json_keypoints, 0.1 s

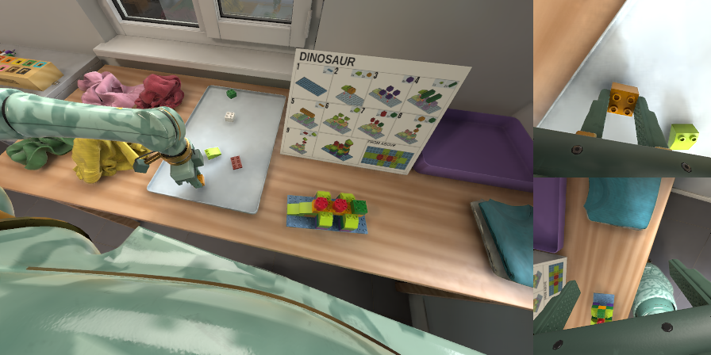R 417 -488 356, 0 0 -100, -85 -53 0, 110. L 354 300 36, 0 -1 -100, 84 54 0, 31. Base. Camera 176 20 507, 46 15 -87, 31 -95 0
{"right": {"points": [417.0, -487.3, 475.9, 472.1, -453.1, 355.8, 362.1, -522.4, 356.0]}, "left": {"points": [354.0, 300.8, 156.0, 375.4, 313.3, 35.9, 332.8, 286.1, 36.2]}, "base": [0.0, 0.0, 0.000]}

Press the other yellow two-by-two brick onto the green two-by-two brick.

{"right": {"points": [416.7, -487.5, 476.0, 471.9, -453.3, 355.9, 361.9, -522.6, 356.1]}, "left": {"points": [359.3, 287.1, 184.2, 376.4, 296.8, 64.2, 342.1, 275.2, 64.3]}, "base": [0.0, -0.2, 0.000]}
